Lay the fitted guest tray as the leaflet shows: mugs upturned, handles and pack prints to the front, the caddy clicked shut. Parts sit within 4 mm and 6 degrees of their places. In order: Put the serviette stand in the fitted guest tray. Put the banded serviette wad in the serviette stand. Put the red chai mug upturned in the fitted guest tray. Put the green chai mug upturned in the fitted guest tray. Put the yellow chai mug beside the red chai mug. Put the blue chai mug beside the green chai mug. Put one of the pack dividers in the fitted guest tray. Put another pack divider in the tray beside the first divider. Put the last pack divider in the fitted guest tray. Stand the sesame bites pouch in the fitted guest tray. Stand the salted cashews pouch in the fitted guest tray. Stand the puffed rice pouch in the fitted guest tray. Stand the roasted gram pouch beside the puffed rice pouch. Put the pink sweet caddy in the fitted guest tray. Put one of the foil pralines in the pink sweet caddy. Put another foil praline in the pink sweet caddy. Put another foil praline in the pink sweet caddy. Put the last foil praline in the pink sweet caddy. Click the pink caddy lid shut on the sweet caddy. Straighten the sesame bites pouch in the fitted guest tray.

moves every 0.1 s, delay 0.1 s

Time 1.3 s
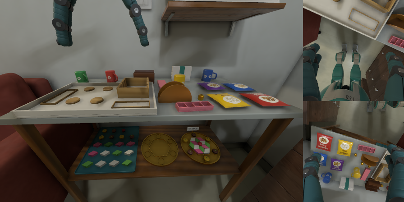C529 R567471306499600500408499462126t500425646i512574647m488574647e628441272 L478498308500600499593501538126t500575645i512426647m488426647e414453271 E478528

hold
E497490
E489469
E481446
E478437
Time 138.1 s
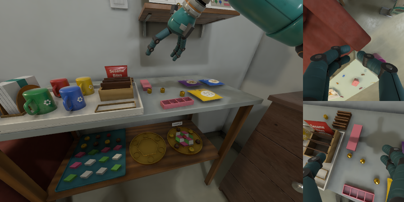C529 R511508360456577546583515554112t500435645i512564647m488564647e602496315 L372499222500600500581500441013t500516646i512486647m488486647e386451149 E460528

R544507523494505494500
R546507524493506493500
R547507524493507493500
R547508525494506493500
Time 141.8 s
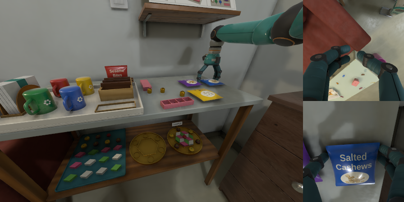C529 R584546401502600501597498523099t500441645i512556647m488556646e590489325 L372499222500600500581500441013t500516646i512486647m488486647e386451149 E460528

Ri500495500m500494500
Ri500495500m500494500
Ri500495500m500499500
Ri500495500
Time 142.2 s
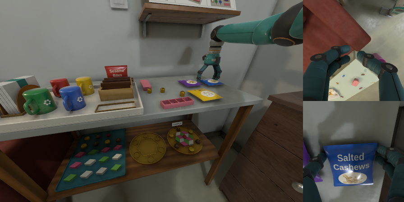C529 R584546401502600501597498524098t500436645i512551646m488551646e590489325 L372499222500600500581500441013t500516646i512486647m488486647e386451149 E460528

Rt500508501i500498501m500497501
Rt500514501i500495500m500492500
R500499500t500519501i500490500m500488500
R500492500t500519501i500486500m500486500
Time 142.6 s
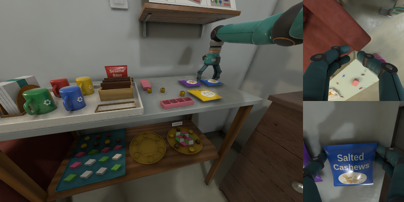C529 R584546401502600501597498524095t500439645i512551647m488551646e590489325 L372499222500600500581500441013t500516646i512486647m488486647e386451149 E460528

R500486500501500500500t500518501i500485500m500485500
R500487500506500501500t500516500i500488500m500488500
R501491499511500502500t500518499
R501493498513499503500
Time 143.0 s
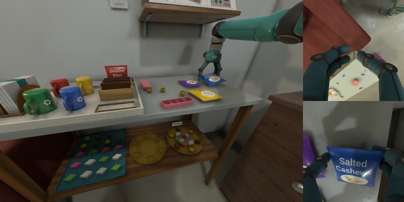C529 R584541401501600508597497523080t500446646i512543646m488543646e597488321 L372499222500600500581500441013t500516646i512486647m488486647e386451149 E460528

R500494498512499503500
R500497499508500502500e516500487
hold
hold
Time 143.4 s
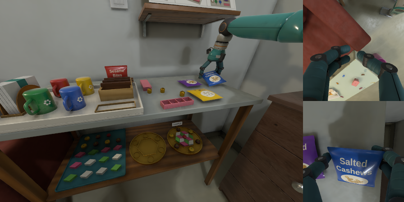C529 R584539401497597522597497523079t500447646i512543646m488543646e604489315 L372499222500600500581500441013t500516646i512486647m488486647e386451149 E460528

hold
R499502501494500499500
R500504501489500498500
R500504502488500497500
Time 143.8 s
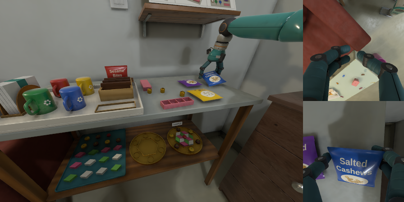C529 R584540401498599516597498524079t500447646i512543646m488543646e600488319 L372499222500600500581500441013t500516646i512486647m488486647e386451149 E460528

R500505501488500497500
R500506501492500498500
R500508500496500499500
R500510499
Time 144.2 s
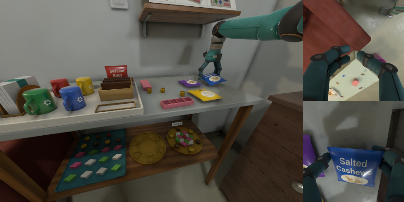C529 R584542401501600502597498524079t500447646i512543646m488543646e591487325 L372499222500600500581500441013t500516646i512486647m488486647e386451149 E460528

R500510500
hold
R500502500
hold
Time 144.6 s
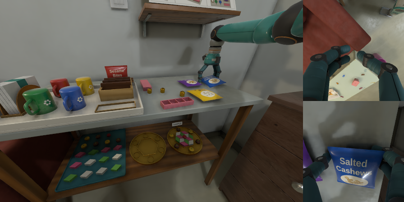C529 R584545401502600501597498524079t500447646i512543646m488543646e591488325 L372499222500600500581500441013t500516646i512486647m488486647e386451149 E460528

hold
Rt500508500i500495500m500495500
Rt500499500i500500501m500500501
Rt500499500i500501500m500502500
Rt500498500i500503500m500503500
Rt500498500i500503500m500504500
Rt500495500i500510500m500510500
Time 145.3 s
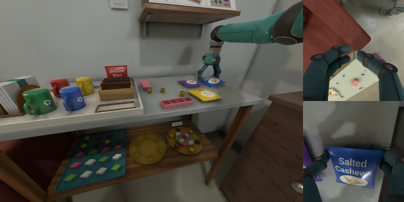C529 R584546401502600502597498524086t500443645i512546647m488546647e591488325 L372499222500600500581500441013t500516646i512486647m488486647e386451149 E460528

Rt500486500i500520500m500518500
Rt500489500i500517500
Rt500497500i500509499
hold
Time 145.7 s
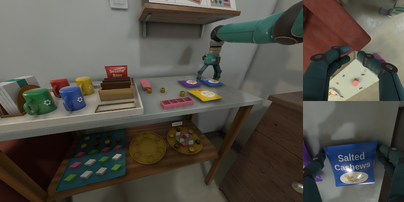C529 R584546401502600502597498524115t500431645i512564647m488562647e591488325 L372499222500600500581500441013t500516646i512486647m488486647e386451149 E460528

hold
Rt500501500
R501494498504500501500
R502483494511500502500
R502476491515500503500
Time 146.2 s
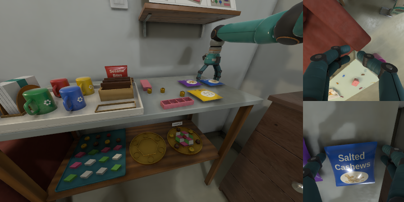C529 R585544401501600506597498524112t500435645i512564646m488564647e598488321 L372499222500600500581500441013t500516646i512486647m488486647e386451149 E460528

R501474490515499504500
R500480493511499503500
R500491497505500502500
hold
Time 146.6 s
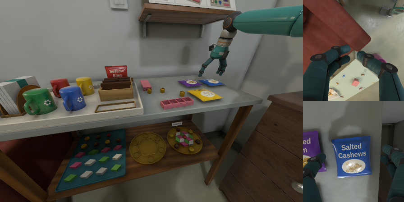C529 R585534398497597525597497524112t500435645i512564646m488564647e609486312 L372499222500600500581500441013t500516646i512486647m488486647e386451149 E460528

R500501500500500500500
hold
R501500500
R500504502497499499500
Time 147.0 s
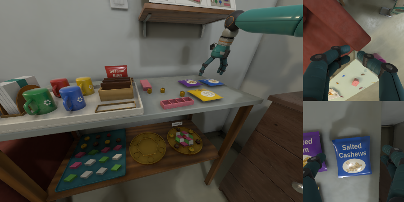C529 R585534398496597525597498524112t500435645i512564646m488564647e609487311 L372499222500600500581500441013t500516646i512486647m488486647e386451149 E460528

R498511505492498498500
R497517507488498497500
R497519508486498497500
R498517507487498498500
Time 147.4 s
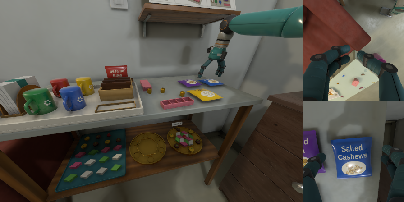C529 R584540399499599512596498527112t500435645i512564646m488564647e599486321 L372499222500600500581500441013t500516646i512486647m488486647e386451149 E460528

R498515504491498501500
R499512502495499502500
R500510501
R500507500
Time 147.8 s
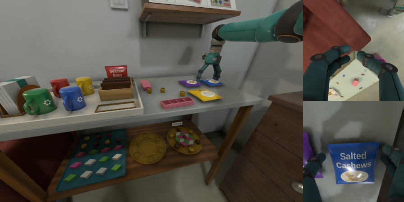C529 R584546401498600500596502529112t500435645i512564646m488564647e590487326 L372499222500600500581500441013t500516646i512486647m488486647e386451149 E460528

hold
R500504500500500501500m500499500
hold
hold
R500500500501500498500t500505500i500494501m500493501
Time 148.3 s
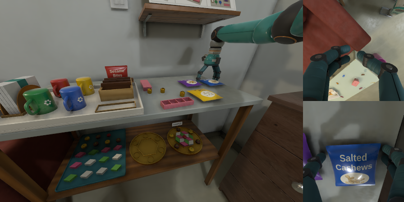C529 R583546401498600501596501529113t500435645i512564646m488565646e590488326 L372499222500600500581500441013t500516646i512486647m488486647e386451149 E460528

R499498500501500496500
R500497500501500497500i500494500
R500499500t500503500i500495500m500495500
Rt500502500i500496500m500496500
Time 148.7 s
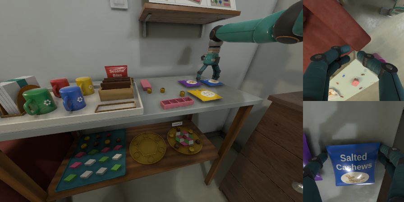C529 R583545401503600502596497529102t500439645i512558647m488558647e591487325 L372499222500600500581500441013t500516646i512486647m488486647e386451149 E460528

Rt500502500i500495500m500496500
Rt500503500i500495500m500496500
Rt500499500i500499500m500495500
Rt500503500i500498500m500499500
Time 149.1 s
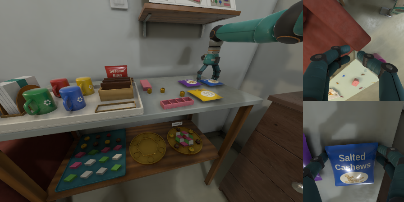C529 R583546401503600502596497529098t500440645i512554646m488554647e591487325 L372499222500600500581500441013t500516646i512486647m488486647e386451149 E460528

Rt500510502i500494501m500495501
Rt500516502i500489501m500491501
Rt500517501i500488501m500489501
Rt500516500i500486500m500487500
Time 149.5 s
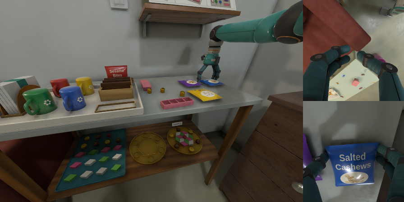C529 R583545401503600502596497529094t500443646i512553647m488554647e591487325 L372499222500600500581500441013t500516646i512486647m488486647e386451149 E460528

R500499500t500516500
R500493500i500486500m500487500
R501486500501500501500
R501487499505500503500
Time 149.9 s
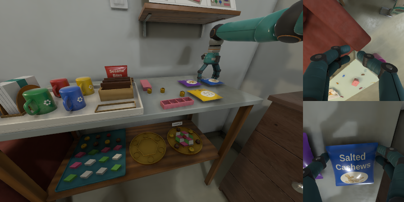C529 R583543401502600502596497529093t500443646i512553647m488553647e592486325 L372499222500600500581500441013t500516646i512486647m488486647e386451149 E460528

R501491499510500504500
R500494498513500504500e531498478
R500495499513500504500
R500496499508500502500
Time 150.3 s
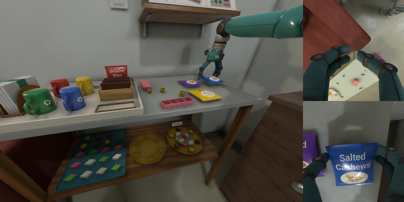C529 R584540401496598520596498528093t500443646i512553647m488553647e604485317 L372499222500600500581500441013t500516646i512486647m488486647e386451149 E460528

hold
hold
hold
R489489491505501494500
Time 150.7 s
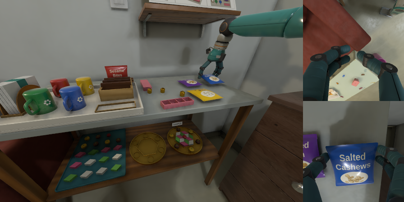C529 R584539401496598522596498528093t500443646i512553647m488553647e605486315 L372499222500600500581500441013t500516646i512486647m488486647e386451149 E460528

R475478483510501488500
R462476482511500487500
R453481486510499489500
R448485489511498493500
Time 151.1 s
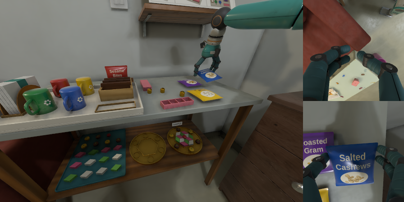C529 R569530394513592537594476526093t500443646i512553647m488553647e608481314 L372499222500600500581500441013t500516646i512486647m488486647e386451149 E460528

R447488490511497495500
R448490489512496498500
R448490488514496500500
R449491487514496501500
